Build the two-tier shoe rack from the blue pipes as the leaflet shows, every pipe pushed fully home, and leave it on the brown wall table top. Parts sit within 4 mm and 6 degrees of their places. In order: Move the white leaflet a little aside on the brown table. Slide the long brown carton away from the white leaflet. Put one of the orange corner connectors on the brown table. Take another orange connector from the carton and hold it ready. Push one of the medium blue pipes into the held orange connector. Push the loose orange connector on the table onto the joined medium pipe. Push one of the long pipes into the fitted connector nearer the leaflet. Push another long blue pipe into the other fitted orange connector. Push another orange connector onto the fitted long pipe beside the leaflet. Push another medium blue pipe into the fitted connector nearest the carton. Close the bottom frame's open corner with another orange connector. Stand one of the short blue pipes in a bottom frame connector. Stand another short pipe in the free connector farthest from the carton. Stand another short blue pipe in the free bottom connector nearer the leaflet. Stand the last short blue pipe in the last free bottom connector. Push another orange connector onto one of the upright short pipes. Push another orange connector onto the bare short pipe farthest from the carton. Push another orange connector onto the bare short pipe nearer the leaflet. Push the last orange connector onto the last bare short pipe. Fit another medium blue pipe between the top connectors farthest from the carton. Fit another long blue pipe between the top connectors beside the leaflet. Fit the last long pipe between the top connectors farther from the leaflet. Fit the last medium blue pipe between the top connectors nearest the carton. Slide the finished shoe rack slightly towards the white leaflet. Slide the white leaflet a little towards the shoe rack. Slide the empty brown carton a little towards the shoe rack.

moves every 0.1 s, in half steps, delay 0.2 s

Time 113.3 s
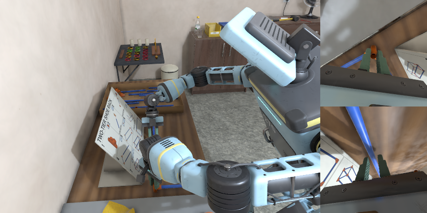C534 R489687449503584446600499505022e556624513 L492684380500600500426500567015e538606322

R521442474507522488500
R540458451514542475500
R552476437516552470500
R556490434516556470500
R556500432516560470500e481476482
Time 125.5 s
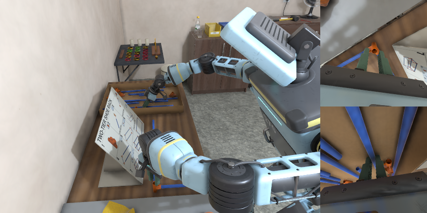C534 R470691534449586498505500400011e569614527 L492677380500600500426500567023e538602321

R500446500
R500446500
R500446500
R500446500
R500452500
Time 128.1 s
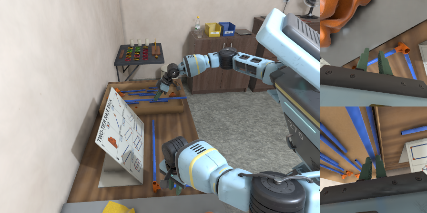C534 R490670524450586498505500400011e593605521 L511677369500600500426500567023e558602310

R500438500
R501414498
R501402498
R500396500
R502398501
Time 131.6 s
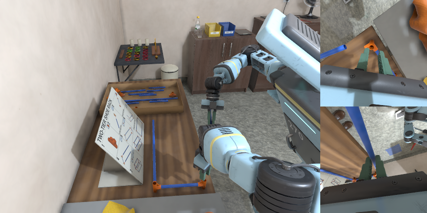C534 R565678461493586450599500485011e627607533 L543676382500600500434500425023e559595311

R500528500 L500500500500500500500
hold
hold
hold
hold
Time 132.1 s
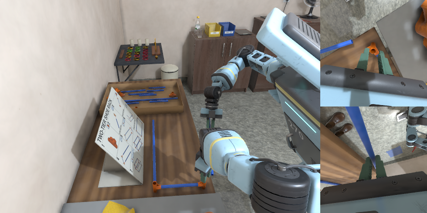C534 R565687461492587450599500485011e624607532 L543678382500600500435500424023e558595312

R500500500
L500508500
L500522500
R486500497 L502530501
R461500489498500499500 L502528501
R448502484 L500520500
R448504484e444498485
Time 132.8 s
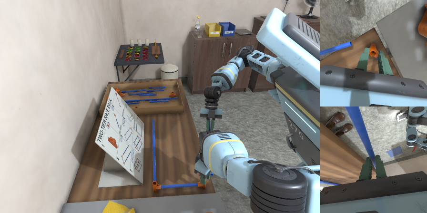C534 R562687460492586450599500485011e620607532 L543683382500600500435500424023e558598313

R463504490499500502500e461492489 L500502500
R482502497
hold
hold
L500500500500500500477
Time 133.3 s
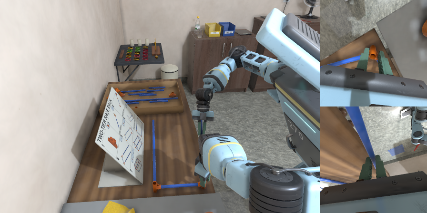C534 R553688458492586450599500485011e611606529 L543684382500600500435500424023e558599313

hold
hold
hold
hold
hold
R500500494498500499500
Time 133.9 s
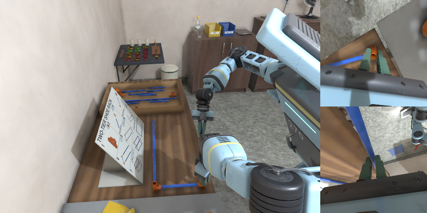C534 R553688458492586450599500485011e611606529 L543684382500600500435500424015e558599313

R501500487 L500500500500498500500
R501500487
R501500492
R500500494
R502500494
hold
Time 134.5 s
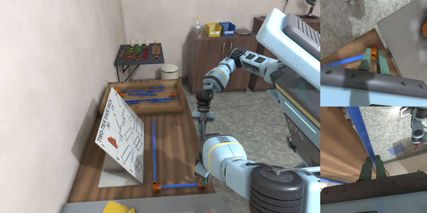C534 R553688455492586449599500485011e609606529 L543684382500600500436500423015e558599313

R504500500
hold
R502500501500498500500
R485500501500490500500
R465500501500482500500 L500500500500502500500
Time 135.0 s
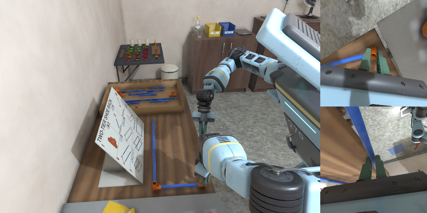C534 R554688455492586449599500484011e610606529 L543684382500600500436500423015e558599313

R455500500501480498500 L498500499500504500500
R455500500500480500500 L500500500500504500500
R458500497502482501500 L500500500
R464500494500486500500 L500500500500502500500
R478500496500492500500
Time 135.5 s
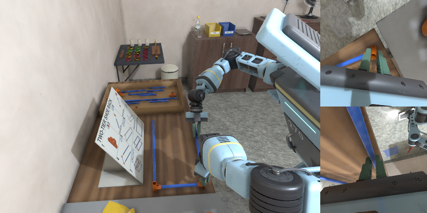C534 R544688455501585448600499500011e598607524 L543684382500600500434500425015e558599313

hold
R498498499
hold
hold
hold
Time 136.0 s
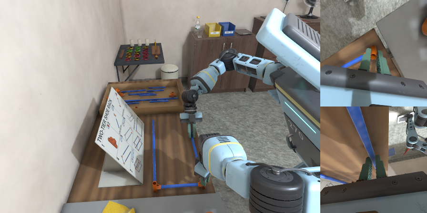C534 R540688454504586448600499506011e595607522 L543684382500600500433500425015e558599313

R500500496
R501500492
R501500492
R501500492
R500500494
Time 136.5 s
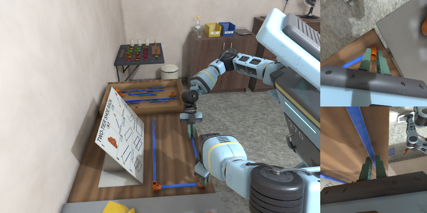C534 R540688453503586448600499505011e595607522 L543684382500600500433500425015e558599313

R500500494
hold
R500500496
R500504496
R500506496497500501500
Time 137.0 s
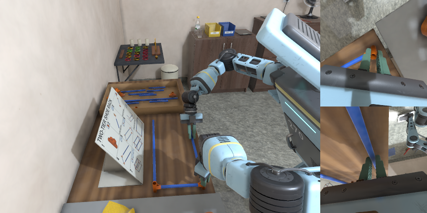C534 R540688452503586448600499505011e594608522 L543684382500600500433500425015e558599313

R501508498496500500500
R501508498
R501508496496500500500
R501508496
R499504497498500499500
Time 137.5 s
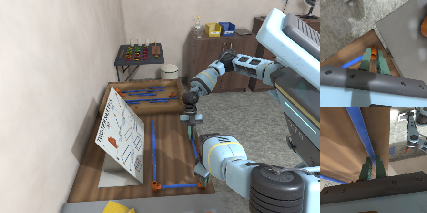C534 R540690452503584446600500505011e595609522 L543684382500600499434500425015e558599313

R499502497
hold
hold
L502500501
R501500496500500500511 L503500499502502501510
L503500499500502500508
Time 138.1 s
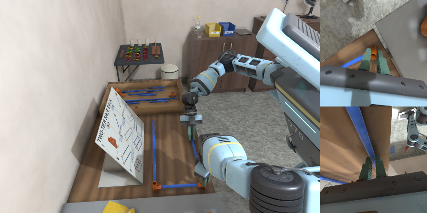C534 R540690452503584445600500505011e595609521 L543684382500600499434500425015e558599312

L500500500500500500500
R499500502
R499496502 L500498500
R500476500 L501484498
R500454500e512476509 L500466500
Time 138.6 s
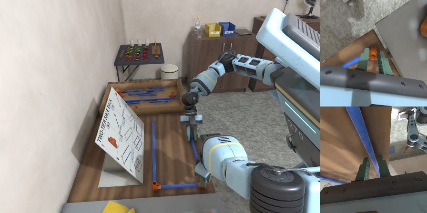C534 R540690451503584445600500505022e595609521 L543684382500600500433500426023e558599312

R500436500e513472510 L499454502
R500426500e517472511 L499452502
R501424498 L499454502
R501432498 L499462504
R500460500498500499500 L499476504
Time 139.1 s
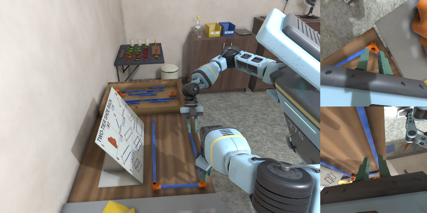C534 R540675451503584446600500505022e597604523 L543674382500600500433500426023e559594311

R500486500
hold
R500500500
hold
B501499500
B502496500
B503493500
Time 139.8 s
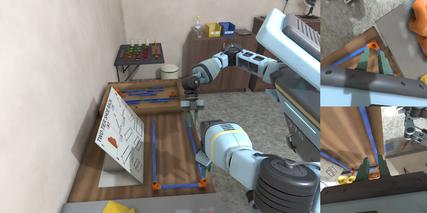C534 R540667451503583445600500505022e599601525 L543670382500600500433500426023e559591311

B505491500
B506488500
B507485500
B508483500
B510481500
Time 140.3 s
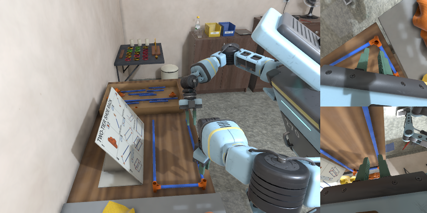C534 R537667456503584445600500505022e597601530 L540670387500600500433500426023e556591316

B511479500
B512477501
L500500500 B513474501
B514472500
B515470500
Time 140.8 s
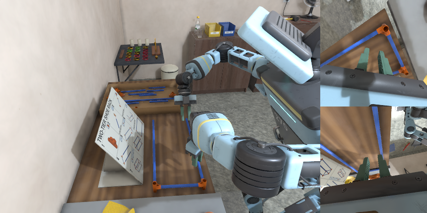C534 R531667467503583445600500505022e590601542 L534670398500600500433500426023e550591328

B516469500
B516467500
B517466500
B518465501
B518464501
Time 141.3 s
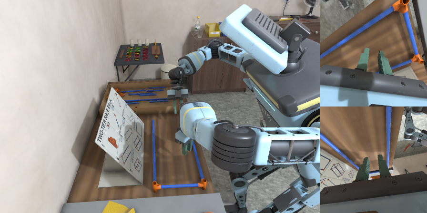C534 R523667482503583445600500505022e583601556 L526670413500600500433500426023e542591342

B519462500
B519462500
B519461500
B520461501
B520461501
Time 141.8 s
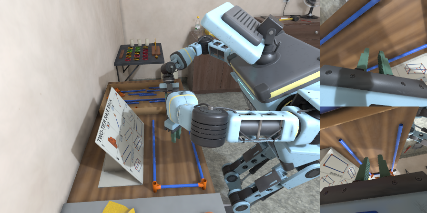C534 R511667505503583445600500505022e569601580 L514670436500600500433500425023e529591366

B520461500
B519461500
B519461500
B519462500
B519463500
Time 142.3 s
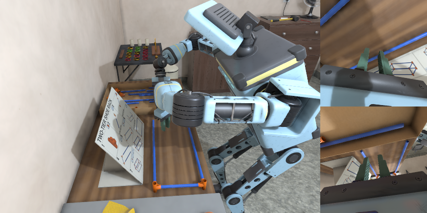C534 R499667526503583445600500506022e557601601 L503670457500600500433500425023e518591387

B518464501
B518465501
B517466500
B516467500
B516469500
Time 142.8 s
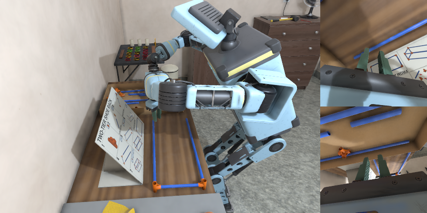C534 R489667544504583445600500506022e549601617 L493670475500600500434500425023e510591403

B515471500
B514473500
B513475501
B512477501
B510478500
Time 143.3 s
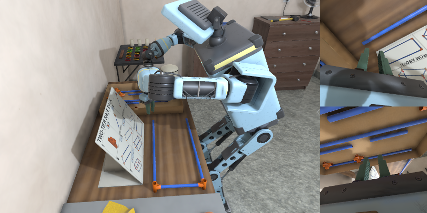C534 R480667560504583445600500506022e540601634 L484670491500600500434500425023e500591420

B509481500
B508484500
B507486500
B506488500
B505491500
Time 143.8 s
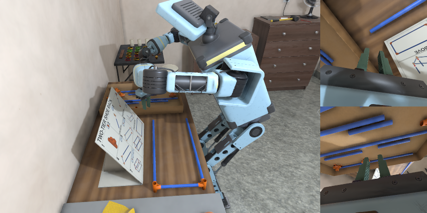C534 R474667572504583445600500506022e533601646 L478670503500600500434500425023e494591432

B503494500
hold
hold
hold
hold
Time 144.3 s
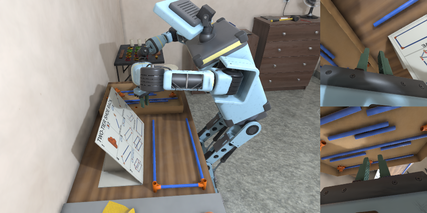C534 R472667576504583445600500506022e531601649 L476670506500600500434500425023e492591435

hold
R508478484498492506500 L483504521500526500500
R516454465494484510500 L464508544500554500500
R520436454492480514500 L455510555500566500500
R525426447491478518500 L452512557500570500500
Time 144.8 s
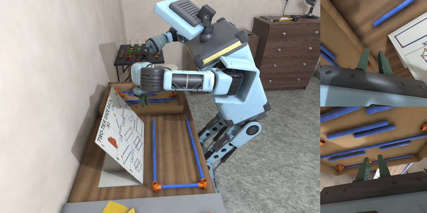C534 R473665574504583445600501508022e531601649 L474670508500600500428500431023e492592437

R526420444490476520500 L452514557500572500500
R527420442490474520500 L456518554500566500500
R527420442490474520500e490476494 L471532536499544502500
R527420442490476520500e487472489 L487542516501522503500
R527420442490476520500e487476490 L494528504
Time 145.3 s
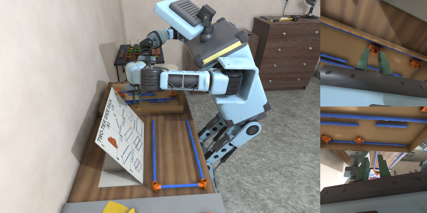C534 R480643558502578438593521531022e531596649 L461675525501600500400500492023e491602457

R529422442490476520500e484478487 L498510499
R526420444489476522500e482472485
R526424444489478522500e479472481
R523436453491482518500e484476485
R515452467493486512500
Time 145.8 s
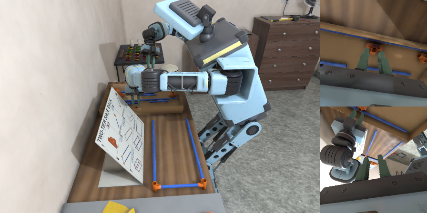C534 R487621542502573432577542548022e526588645 L460680526500600500400500498023e491604457

R509474482
R502492494499498502500
R500500500
hold
hold
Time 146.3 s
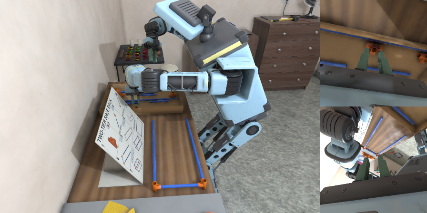C534 R490613536502571429569550552022e524586643 L460680526499600500400499498023e491604457

hold
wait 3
L497516501498498499500
L496532500499496497500
L497534501
L499526502
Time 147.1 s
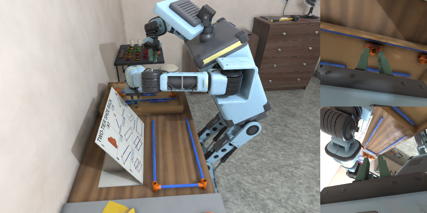C534 R490613536502571429569550552022e524586643 L460683526500600500400500496023e491607459

L502514501
L500504500
hold
L500502500500500500477
hold
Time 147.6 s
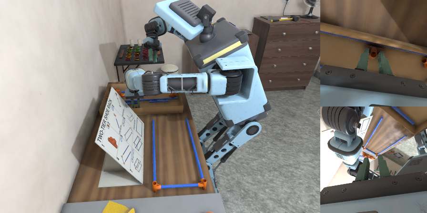C534 R490613536502571429569550552022e524586643 L459687526500600500400500496023e491609459

hold
hold
L501510498
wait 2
L501490498
L501468498
L503450497504506501500
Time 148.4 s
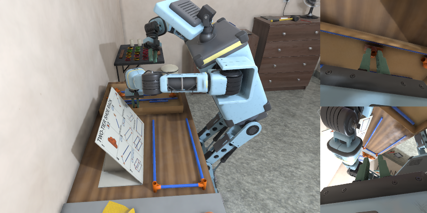C534 R491613536502571429569550552022e524586643 L460685526500600500400500496015e491608459

L511446494508516501500
L518448486516532502500
L525450480524548505500e501472421
L529454475527556508500
L531456476529558509500
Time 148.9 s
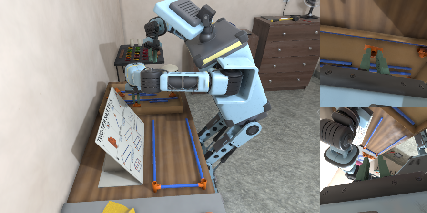C534 R490613536502571429569550552022e525586643 L462672523499600509401498514015e490600446

L533460476527556513500
L533460476528556517500
L532458474529556520500
R499504497 L532458474527554523500
R491522486 L532458474527552525500
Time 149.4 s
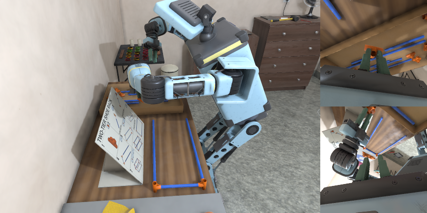C534 R490613536502571429569550552022e525586643 L471660517498593536424475560015e495600421

R483544472 L531458476527552530500
R477562459500498500500 L531458476528550532500
R473574453 L532458474527548534500e544514431
R475572454499498502500 L529460475526542534500
R481564456e460514465 L525464480521534529500
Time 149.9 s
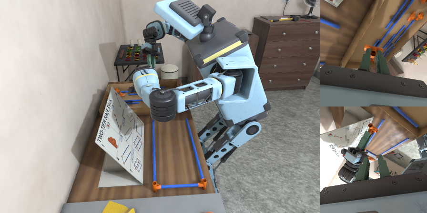C534 R486624529503571429569550553022e516589637 L480648509497579561471441576015e506604401

R487550461e467502468 L515480489512520518500
R495536468e473504475
R500520483
hold
L500500500499500502500
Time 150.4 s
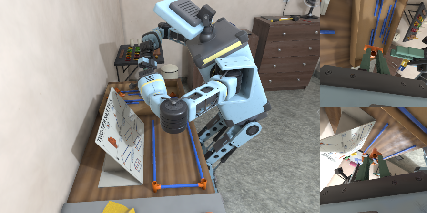C534 R483638518503571429568550553022e508592630 L484642506498570571498429570015e511606394

hold
hold
R504510489 L500500500
R506520479
R506520479499500502500
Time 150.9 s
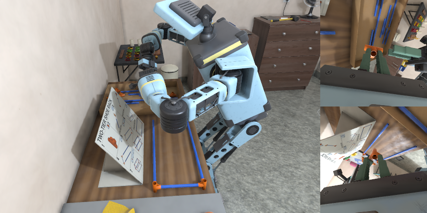C534 R483638518503570429568551553022e507592629 L484642506497571571498429571015e511606394

R505516482
R503516486
R501514487
R499508491
hold
